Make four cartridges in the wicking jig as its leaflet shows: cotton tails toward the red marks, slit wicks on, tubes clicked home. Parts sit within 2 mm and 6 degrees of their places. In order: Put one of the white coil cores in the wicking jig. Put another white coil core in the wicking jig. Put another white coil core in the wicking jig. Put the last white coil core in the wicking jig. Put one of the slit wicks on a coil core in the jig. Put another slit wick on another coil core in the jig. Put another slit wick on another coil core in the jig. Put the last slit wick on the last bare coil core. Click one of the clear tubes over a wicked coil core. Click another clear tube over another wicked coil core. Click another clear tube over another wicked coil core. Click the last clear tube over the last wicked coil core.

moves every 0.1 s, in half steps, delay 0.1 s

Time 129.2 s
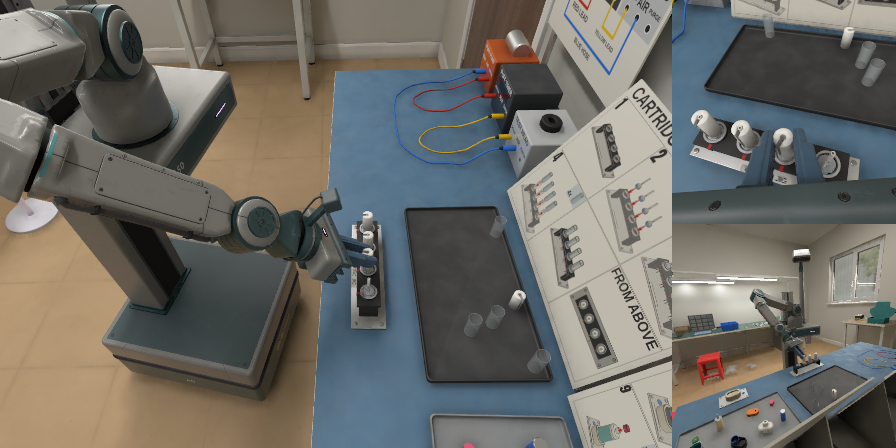C548 R507643357573565524531500405017e400546337

R501514499
R501514499500496503500
R501514499500490503500
R501514499499480501500
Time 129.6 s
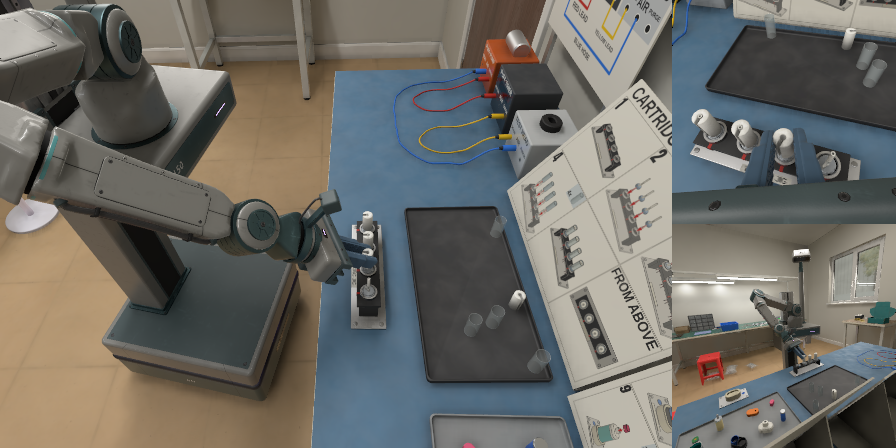C548 R507643357572564526533501406017e400547336

R501514501499472501500
R501508501499470501500
R503506503497472503500
R500498503499478501500
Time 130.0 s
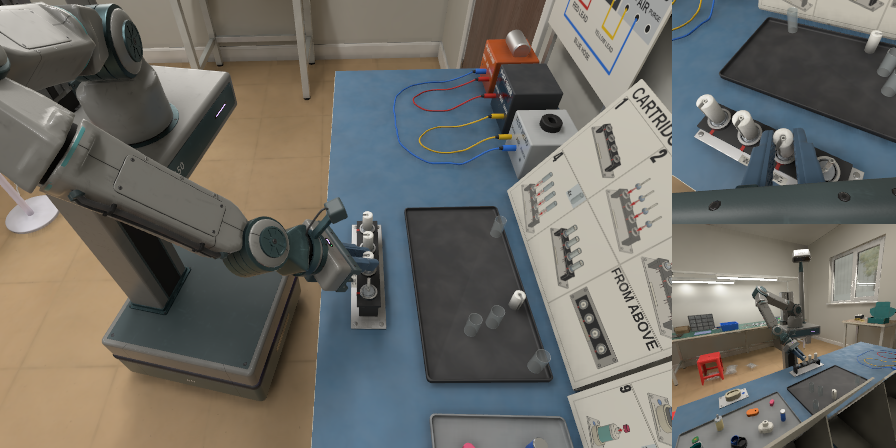C548 R507645357566565538550500413017e408542339

R500498500500486500500
R500502500500500500500
R500506500500512500500
R500508500500514500500
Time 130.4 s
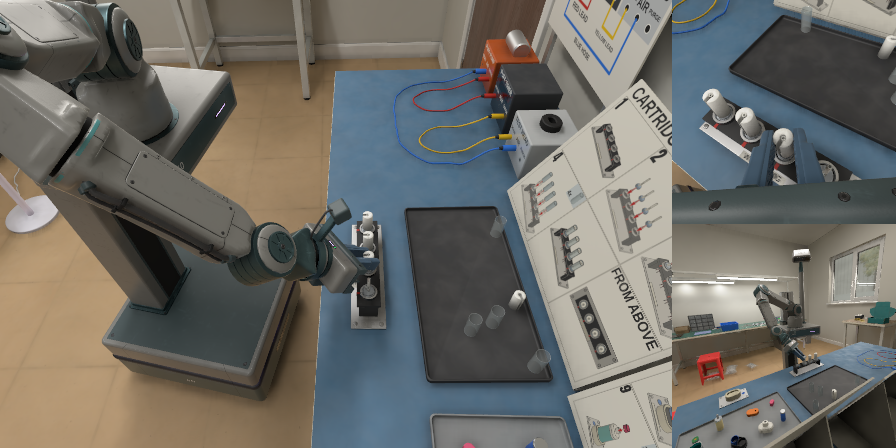C548 R507645357563566542555500417017e413540341

hold
hold
R500502500500500500510
hold
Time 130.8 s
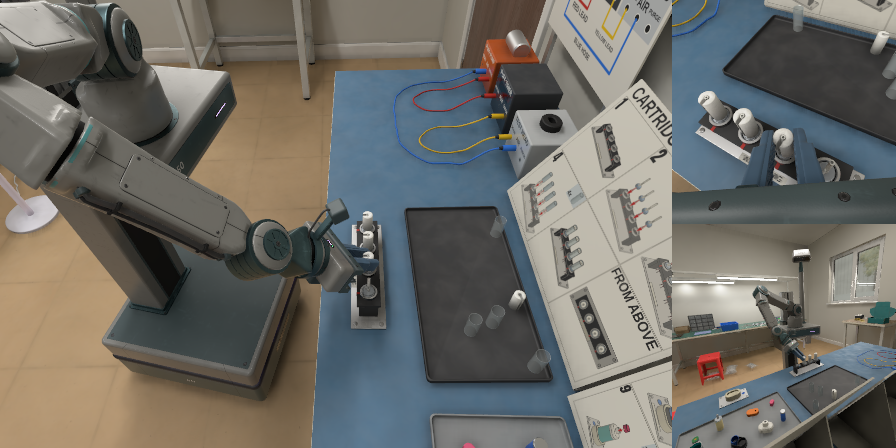C548 R507646357565565539551500414018e411542340

hold
R501490501
R503476500
R518464495500502500500
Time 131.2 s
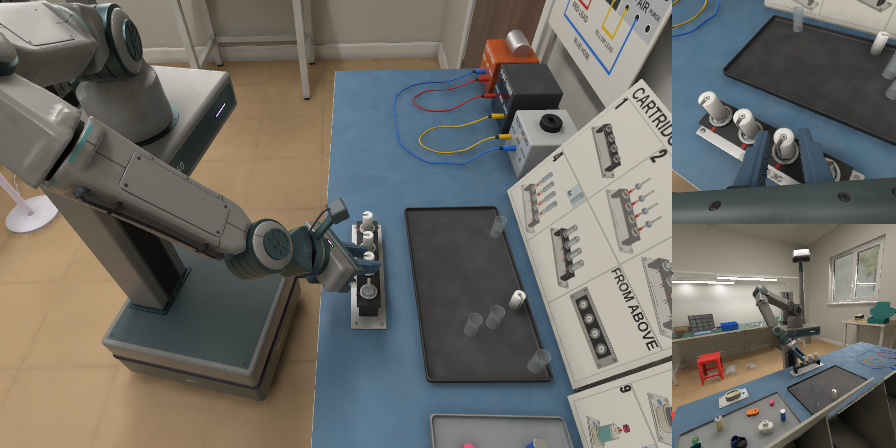C548 R507645358565565539551500414027e411541340

R541460492
R572472485499502501500
R594492479497504503500
R604506474499506504500
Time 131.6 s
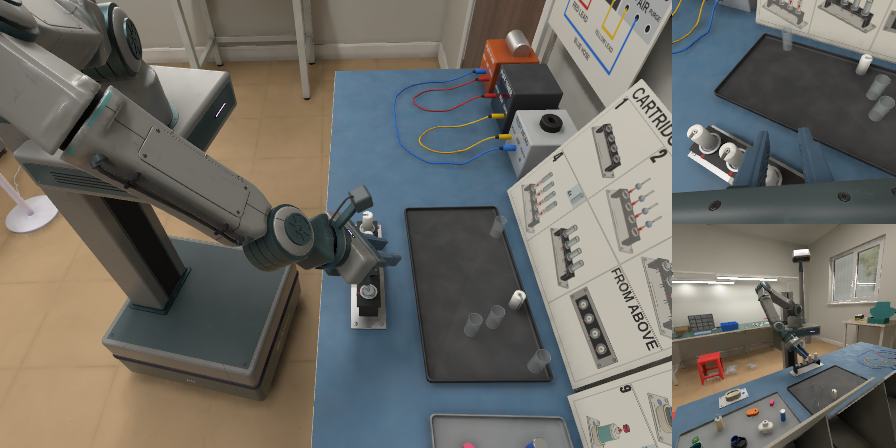C548 R518639355565566537550500413027e417536343

R607512474499508504503
R607512474496508504500
R605514476496508504500
R607514474499508504500
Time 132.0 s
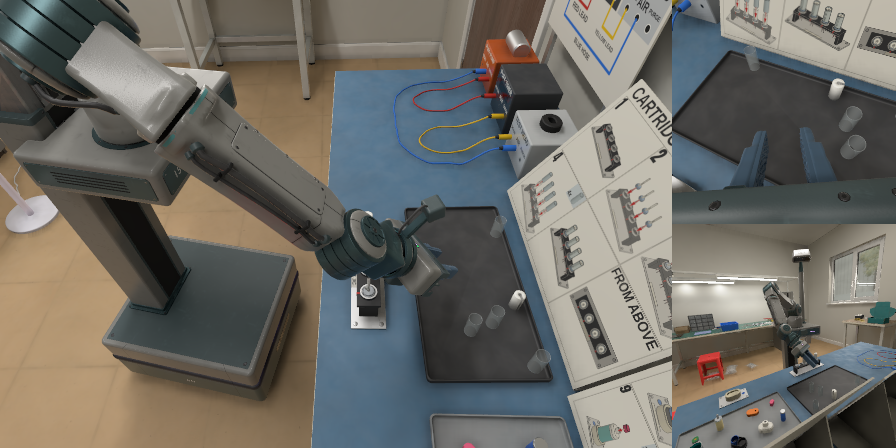C548 R539641349564569533546500411030e437540349

R605516473499508504500
R598516475497508503500
R587518478497506503500
R563518483
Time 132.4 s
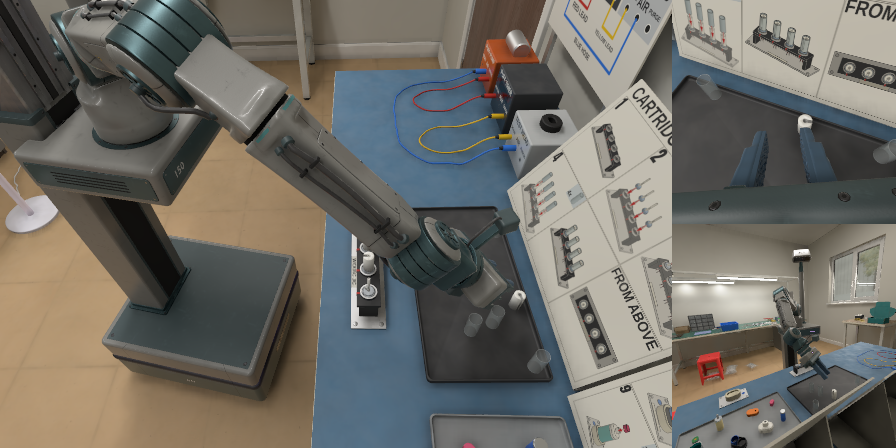C548 R560644344563571530542501409030e455550357

R541516489
R518510495499502499500
R506504497
hold
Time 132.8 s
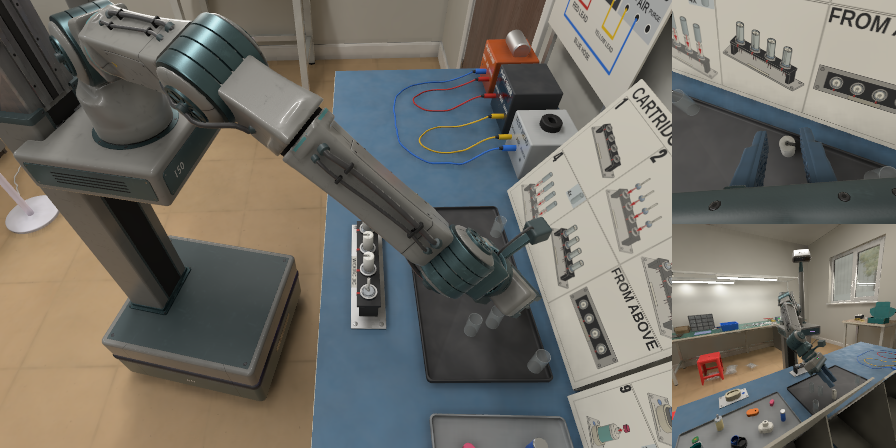C548 R567647342563572529541500409030e463559361

hold
R504518501
R508534500
R508548500
R506544500
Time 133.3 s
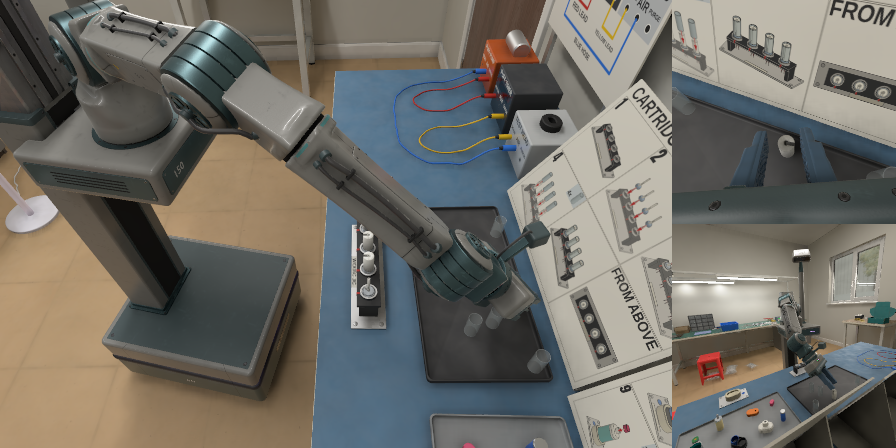C548 R568650342563572528541500409030e464562361

R501532501
R500520500
hold
hold
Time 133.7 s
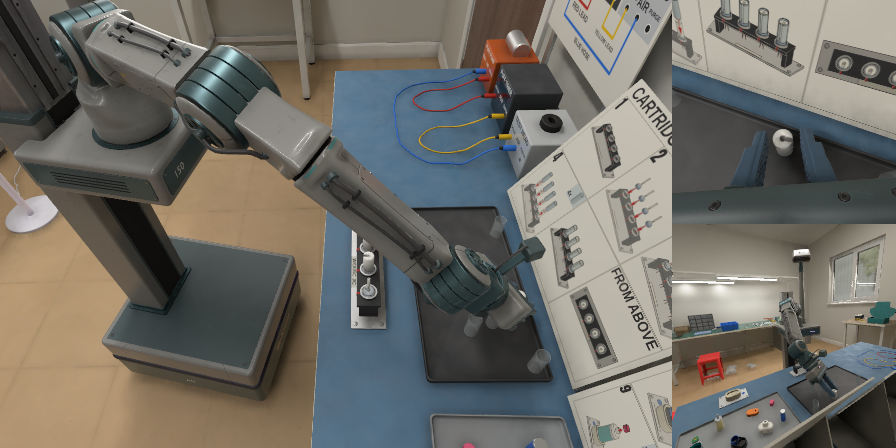C548 R569657343563572528541500409030e466568361

hold
R500500500500500500470
hold
hold
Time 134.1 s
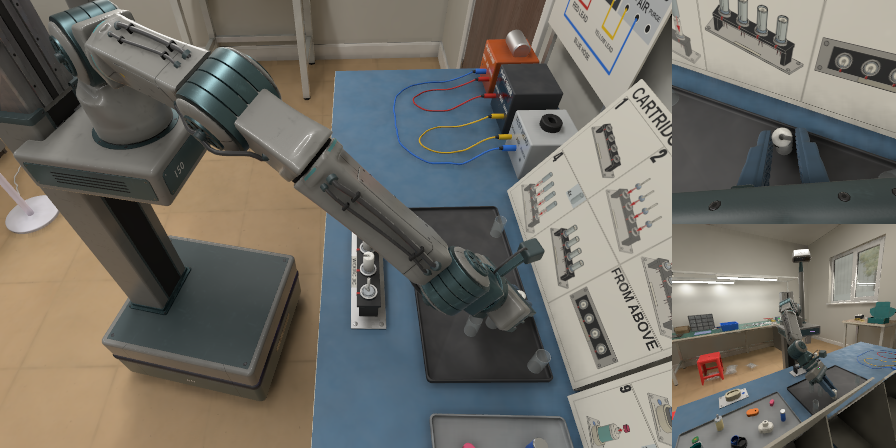C548 R569657342564572528541500409016e466568361

hold
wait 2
R500486500e496492496
R496468502500504500500e490466496
R477446501500520500500e467418488
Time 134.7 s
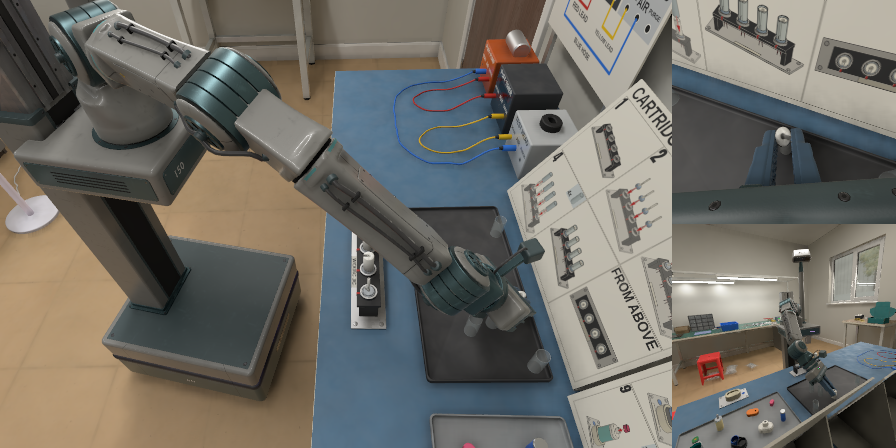C548 R569657342563572528541500409013e465568361

R453434503501540501500
R429440499501558501500
R416458498501570501500
R412478500500576503500
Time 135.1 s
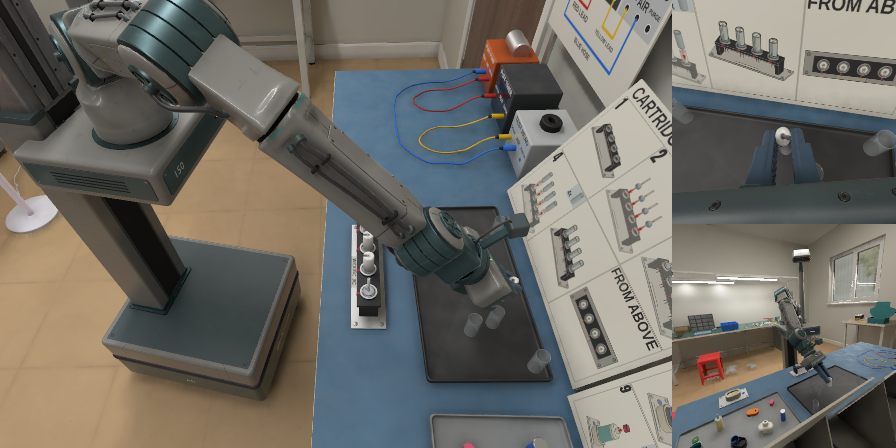C548 R561645342569571512517500401013e455548358

R412484500500578503500e422476460
R415484500500578503500e448484476
R418482499500578500500
R418484499499578501500
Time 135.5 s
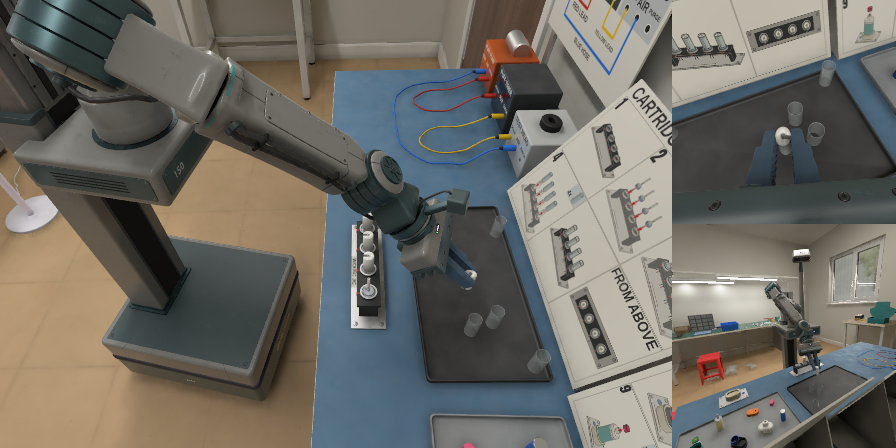C548 R543640342565572475463500407013e439540350

R415484500499578501500
R410484503499578501500
R403484507500578500500
R403488507501570501500
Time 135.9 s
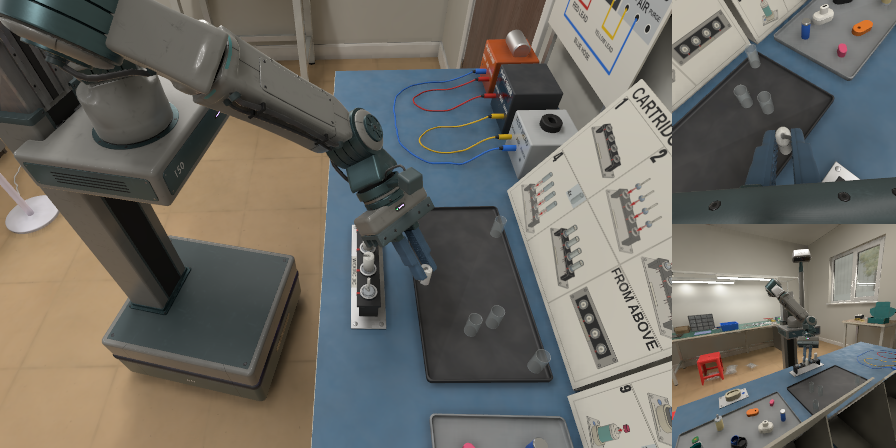C548 R526636343542572445420500440013e439535353

R407494508500560503500e506488511
R431502506499538501500
R460510504
R486510500500504500500
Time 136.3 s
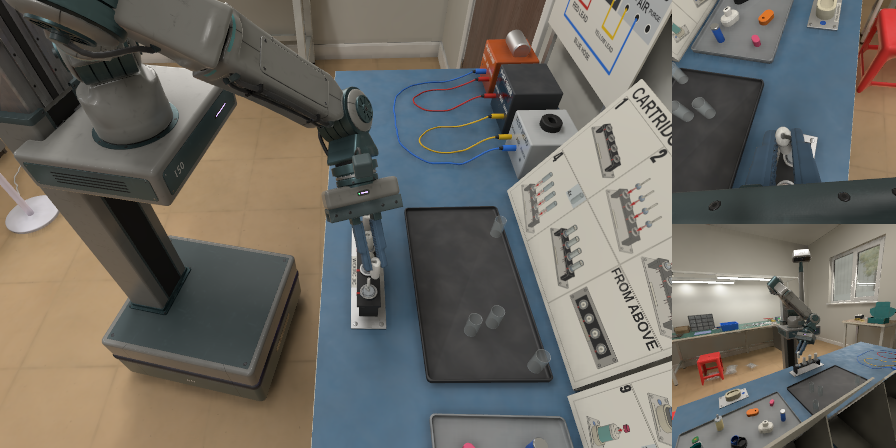C548 R508634344517572432403500476013e440532356

R497506500
hold
hold
R504500498
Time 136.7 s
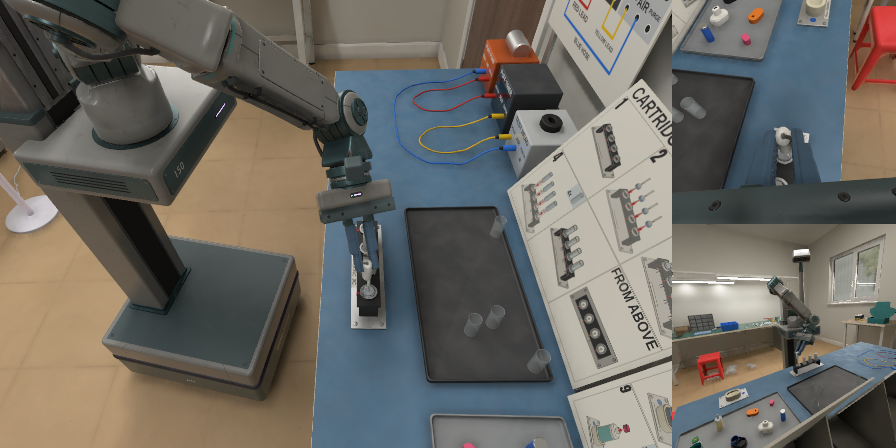C548 R506635345515572432402500478013e440532356

R506502497
R504504498
R501508499500502500500
R500508500
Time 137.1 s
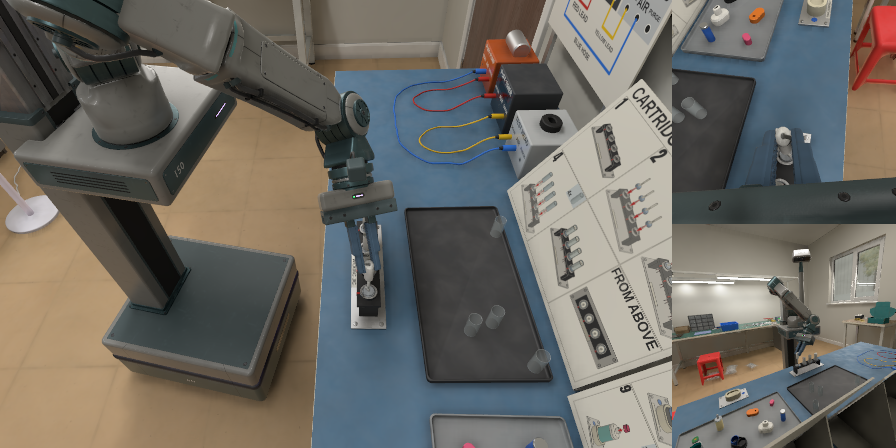C548 R507636344515572432403500478013e441532356

R500506500
R500504500
R500504500
R500506500
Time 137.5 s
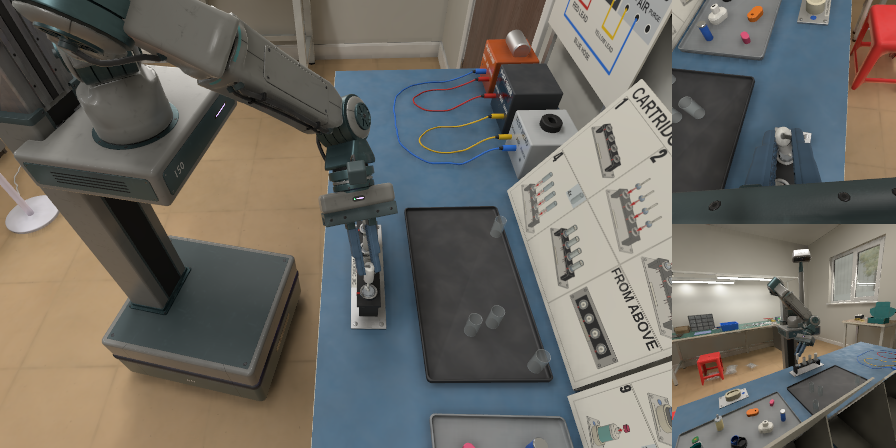C548 R507637344515572432402500479014e442533355

R501506499
R500508500
R501510501
R501510501500506500500
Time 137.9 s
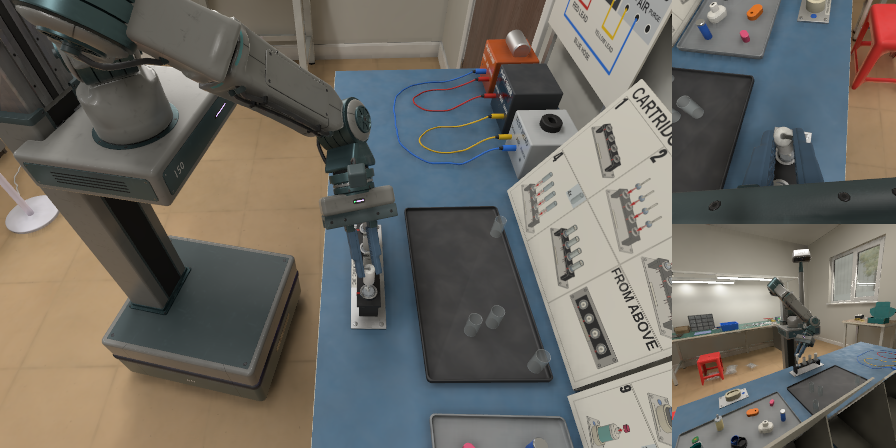C548 R507639344515572432402500479016e442534355

R500508500500516500500
R499508501500526500500
R499508501501532501500
R499508501501536501500e527528503
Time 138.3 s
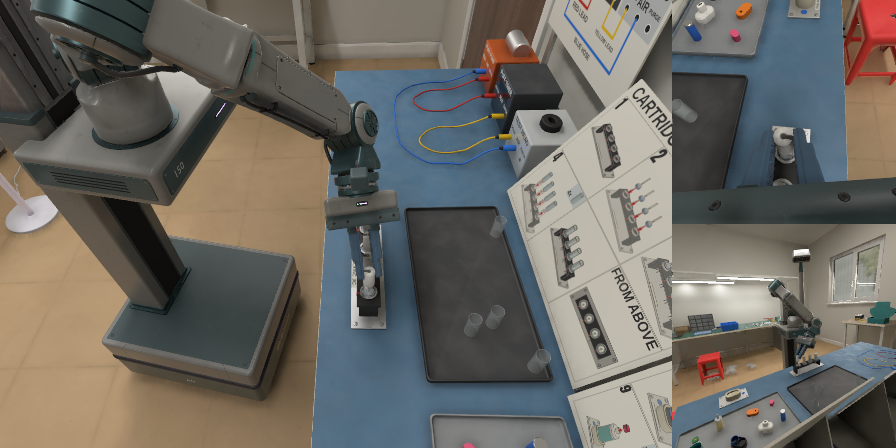C548 R507640344508572431401500488017e445537356

R499508501500538500500
R499508501500538500500
R499508501500536500500
R499510501503532500500
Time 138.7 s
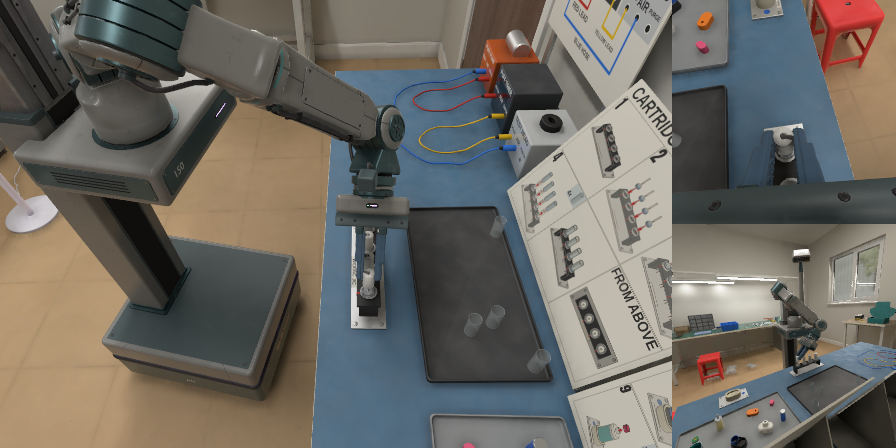C548 R506642344490571431401500514017e451543357

R499510501503528500500
R499506501501522501500
R500506500500514500500
R500510500501506499500
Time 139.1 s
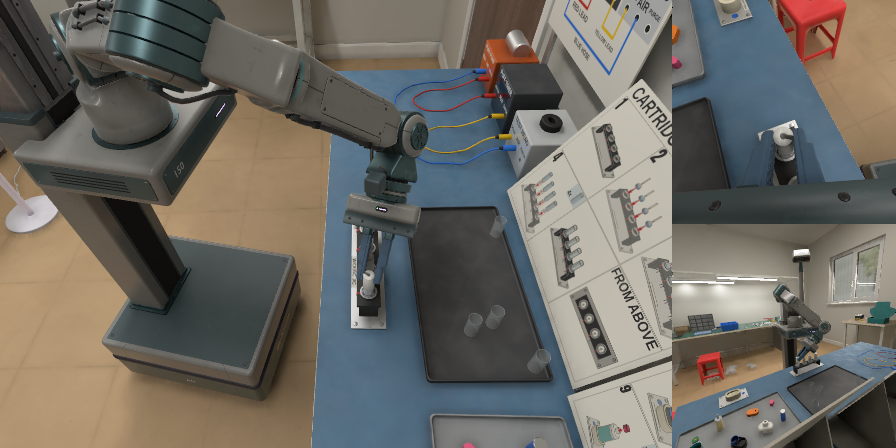C548 R506643344476571434406500534017e455547358

R500514500
R500516500
R500514500
R500504500500492500500
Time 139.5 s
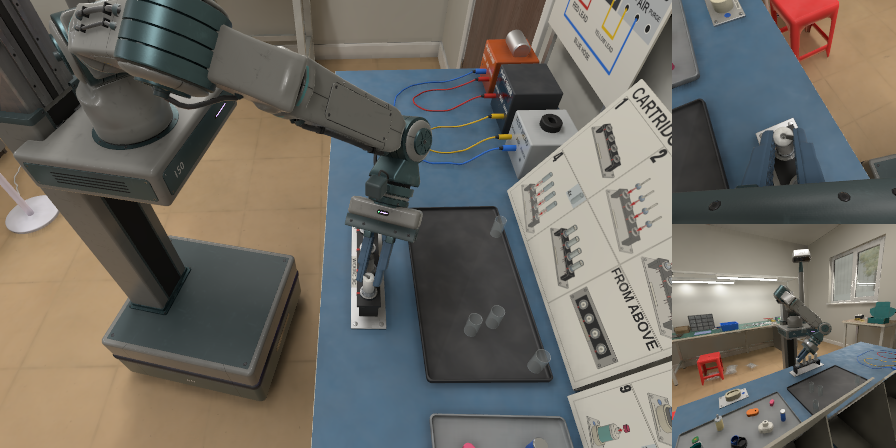C548 R506645344474571435407500537017e456548358

R500502500500486500500e490496493
R500500500500476500500
R500500500500470500500
R500500500500466500500
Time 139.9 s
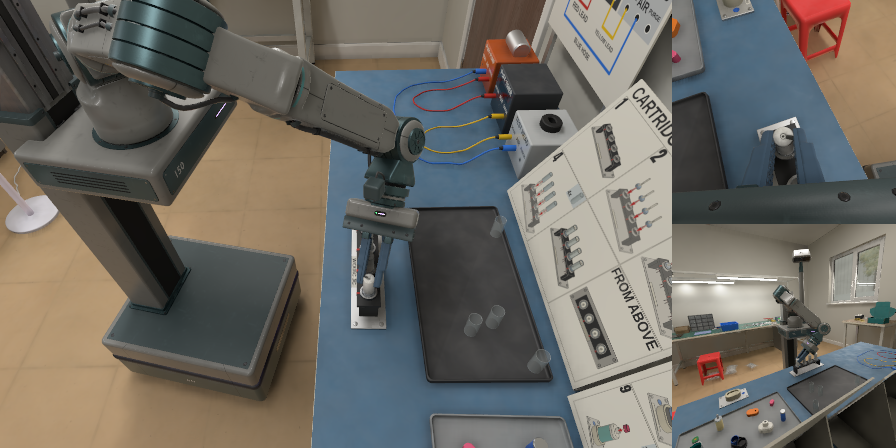C548 R506646344481572433404500528017e455547358

R500500500501464501500
R501500499501464501500
R501500499500466500500e474486487
R503500500500466500500
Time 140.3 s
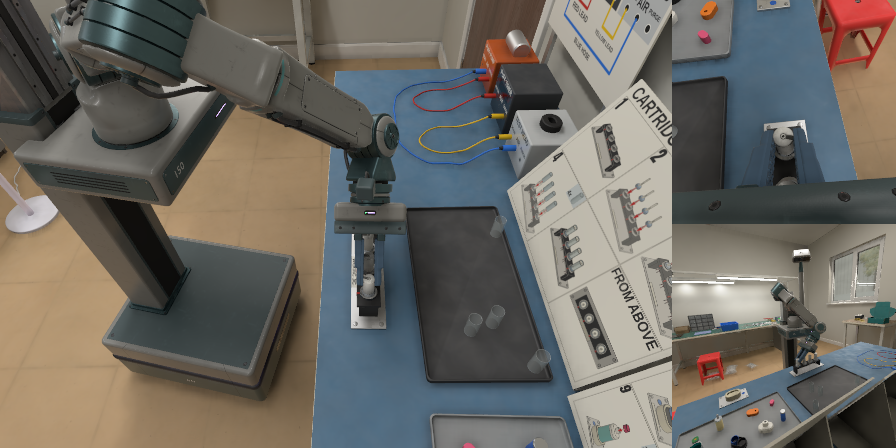C548 R506646344496572431400500506017e451543356

R500500500500466500500
R500500500500470500500
R501500499500474500500
R501500499500482500500
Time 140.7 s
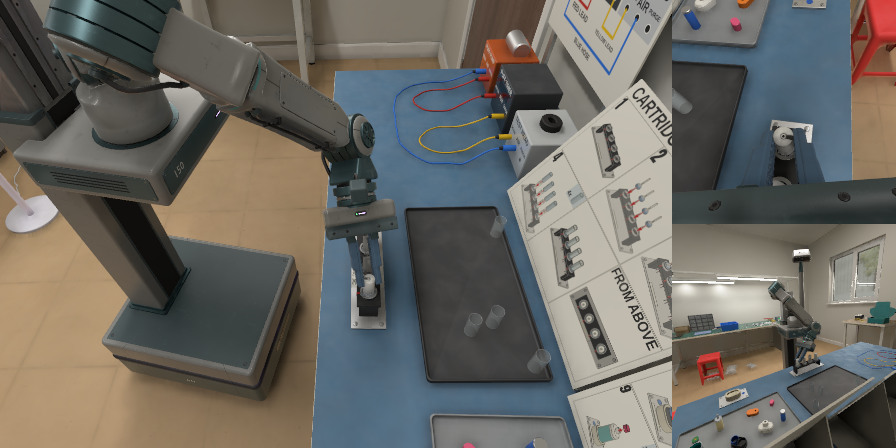C548 R507646344514572432402500480017e446540354

R499502499500490500500
R499504499500504500500
R499508499500514500500
hold
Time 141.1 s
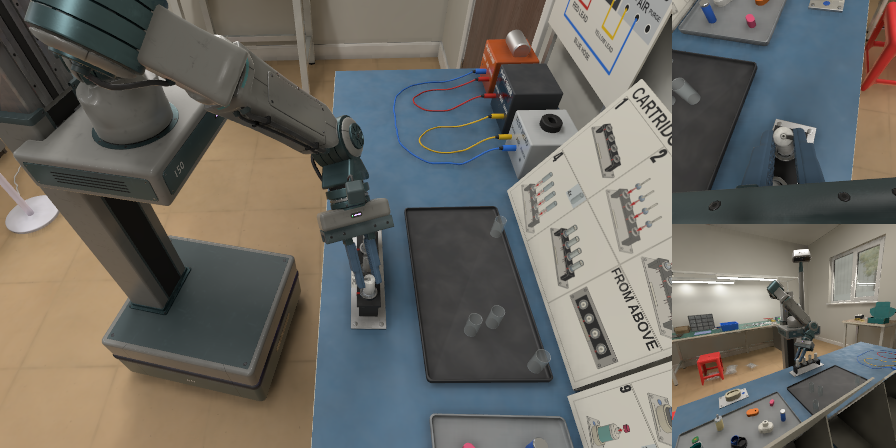C548 R507646344520572433404500472017e444539354

R499508499501506501500
hold
hold
R499508499501500501510
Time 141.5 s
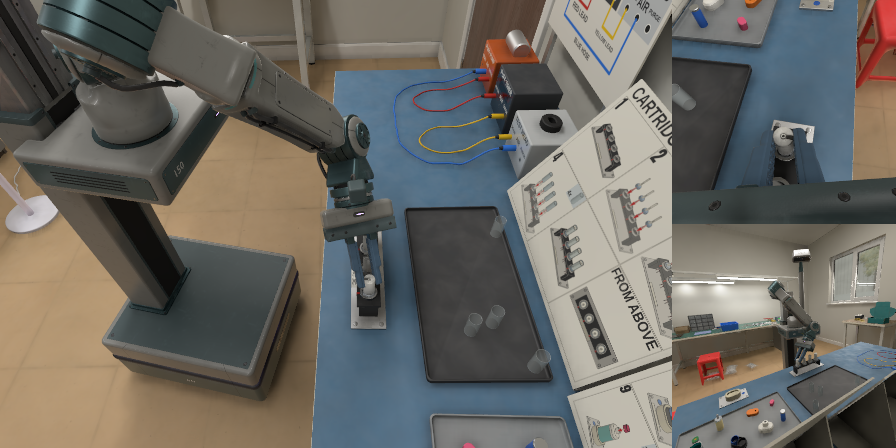C548 R507646344516571432402500478017e445540354

hold
hold
hold
R501498501
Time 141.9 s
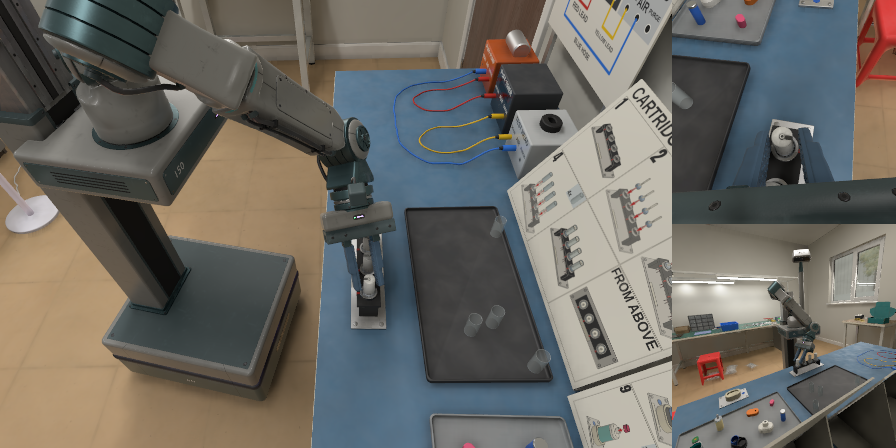C548 R507647344515572432403500478027e445540354

R503486500
R504470501
R520456514499496499500
R542454526499488499500
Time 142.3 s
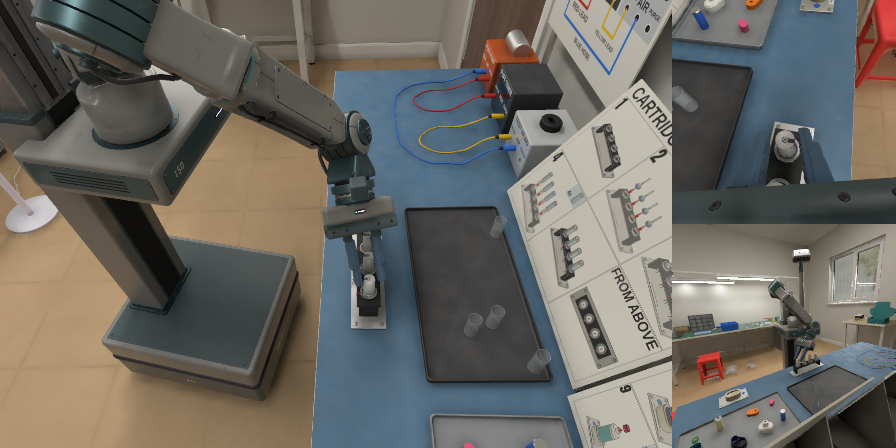C548 R507643344515572432403500478027e445538355

R568466539499476499500e518492519
R580482543496468499500e526506516
R581496546496464499500
R578496543494462497503
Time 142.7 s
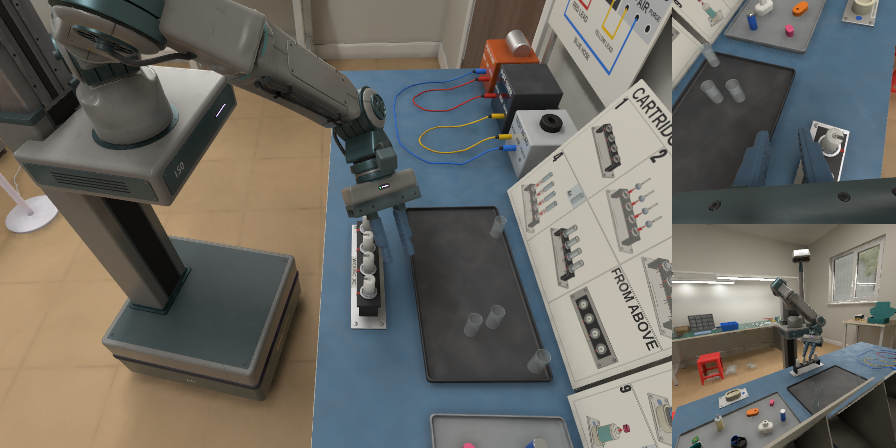C548 R521637352528570434408500461027e448535358

R569498541496460496500
R566498538496460496500
R566498538496462496500
R565498539496462496500
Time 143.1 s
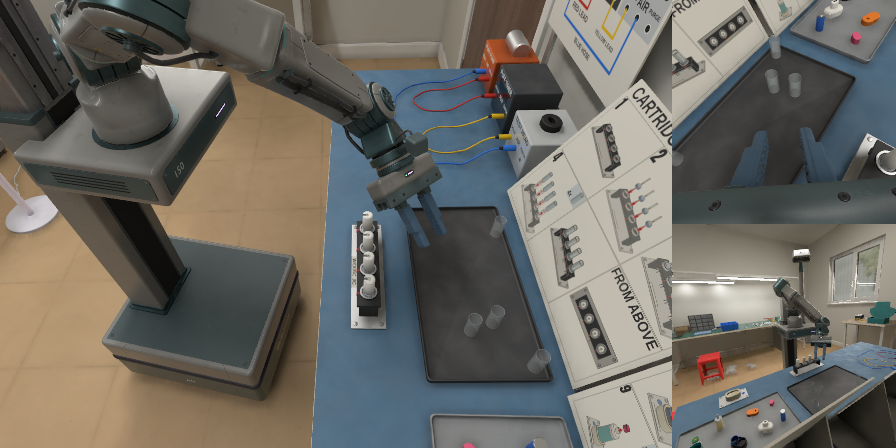C548 R536637360546567442422500437030e452537361

R563498541497462494500
R565498539497462494503
R566498541497462494500
R568500542498462496500e511522497
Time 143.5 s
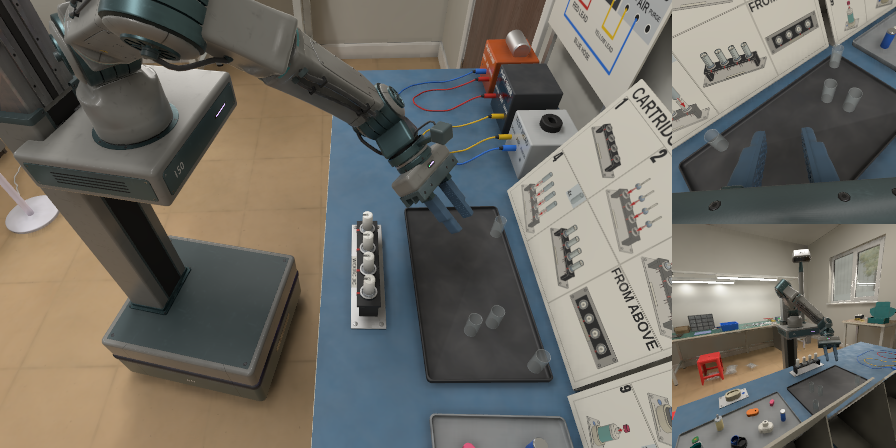C548 R549636368562564455441500419033e455539362

R571504545498460496500
R572510546497462494500
R568526545497466494500
R556540537500472494500
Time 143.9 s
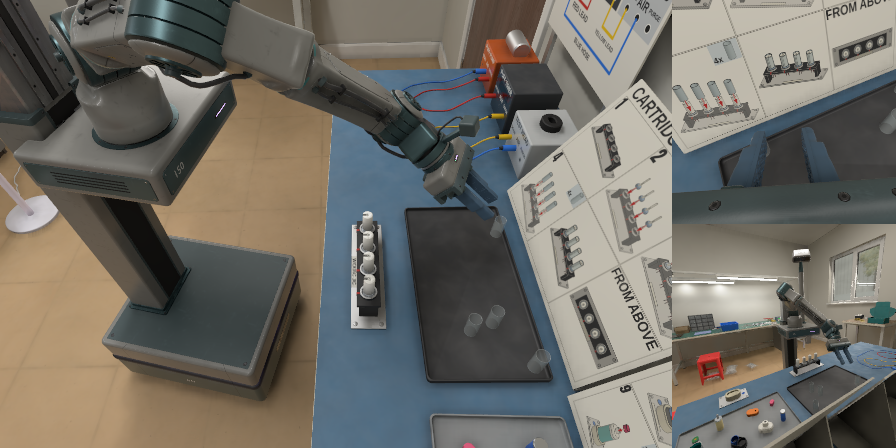C548 R564638377573562472465499406033e459545363

R535542522500482497500
R514534508
R504518504
hold
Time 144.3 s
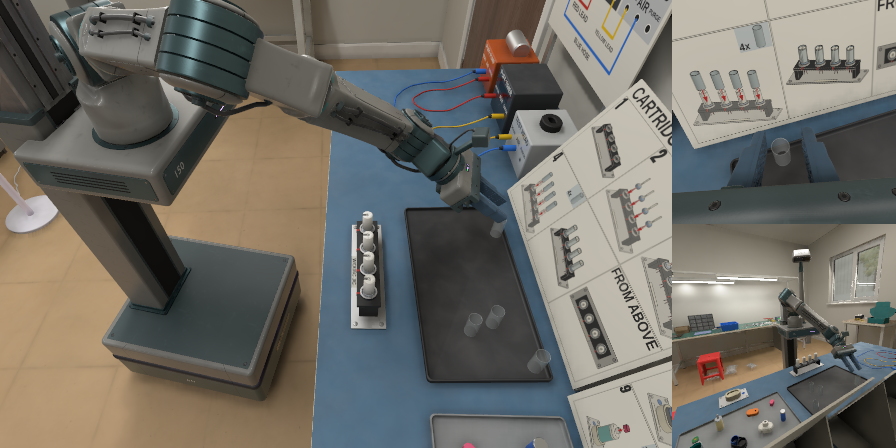C548 R570646381577561480475499403033e463554363

R500500500
hold
R500502500
R507514501
R514530502
R514542502
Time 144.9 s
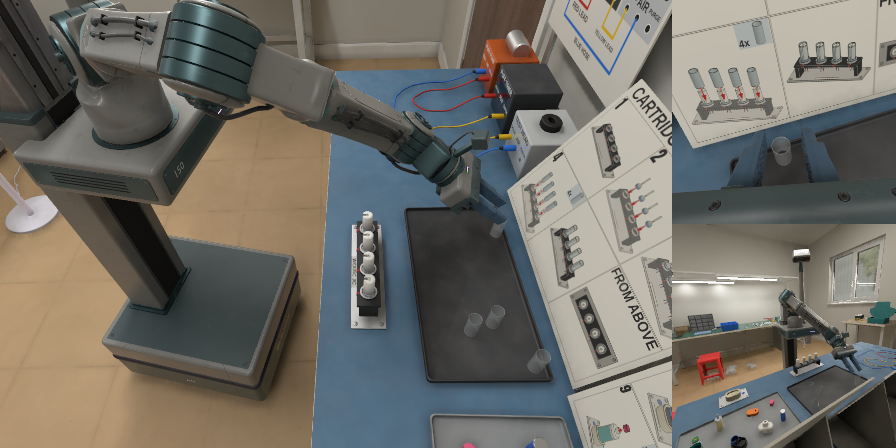C548 R570647381577560480475500403033e464556363

R507544501
R503534500
R500520500501500499500
R500508500
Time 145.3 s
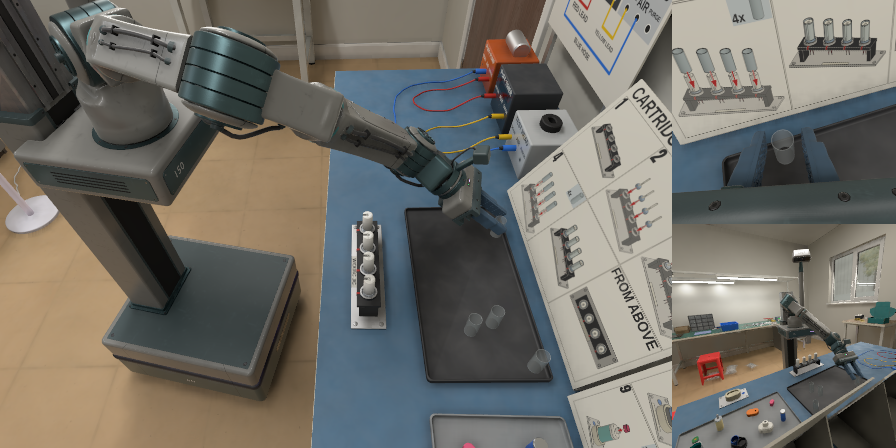C548 R572655382577561480475500403033e467563363

hold
R500500500
R500500500500500500467
hold
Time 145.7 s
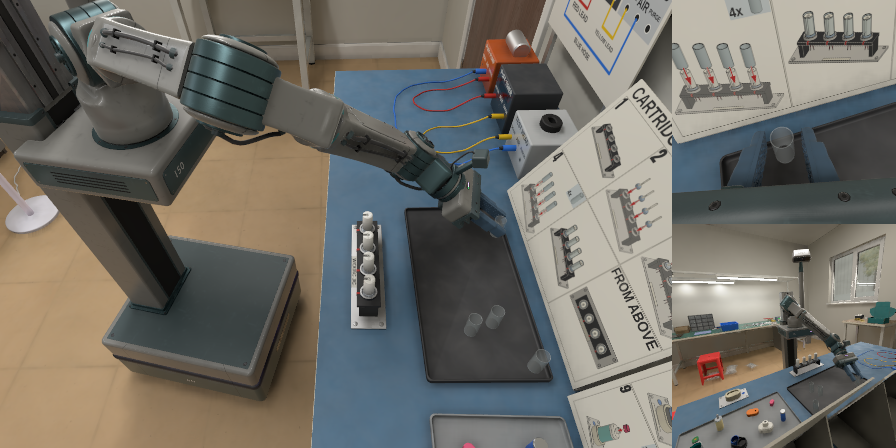C548 R572656382577560480475500403033e466564363

hold
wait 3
R499486501
R493470502
R466454498
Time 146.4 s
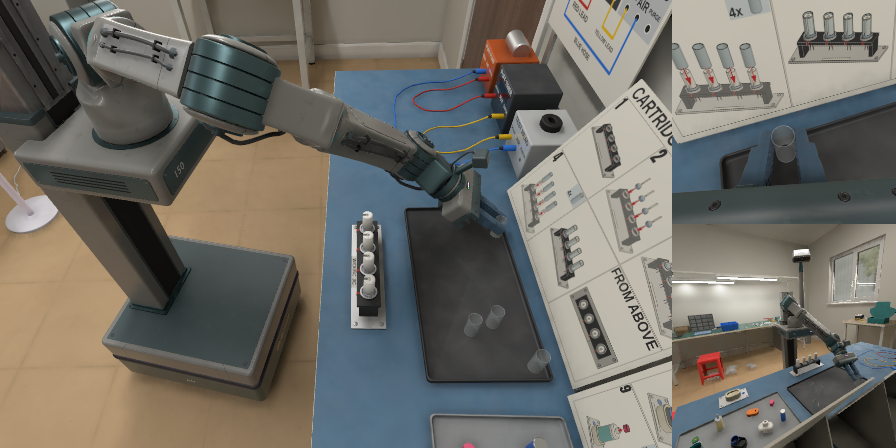C548 R572656382577560480475500403020e466564363

R433450495
R408454493500498500500
R398462494
R395468494499498501500
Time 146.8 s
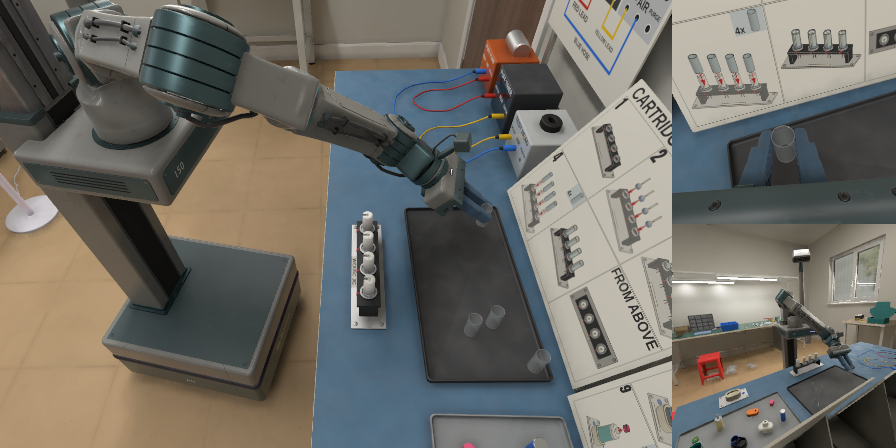C548 R561646381577560480475500403020e458553358

R394470493499498501500
R394470493
R394470493500498500500
R392472495
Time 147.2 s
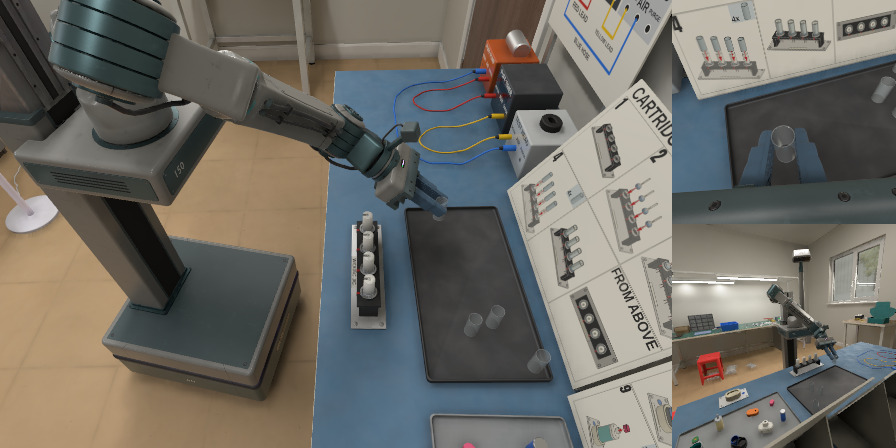C548 R539639380577560481476500403020e443544351

R392474495500498500500
R401478494500498500500
R415486494
R440500496
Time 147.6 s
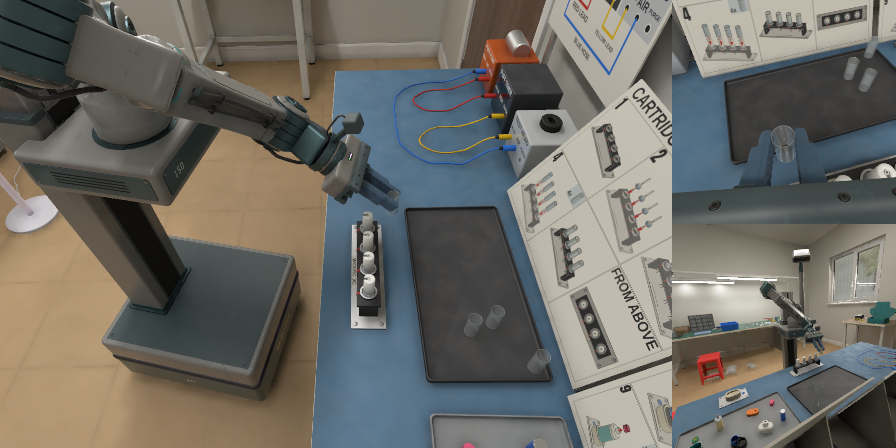C548 R518633379578560482478500403020e427536346

R466508498
R487508499
hold
hold
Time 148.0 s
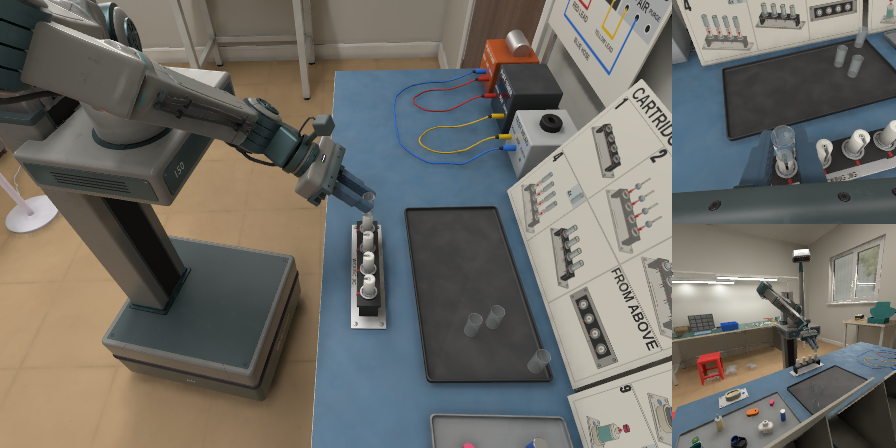C548 R509634379578560483478500402020e420536344

R499504501
R497508503
R497510503
R499508501
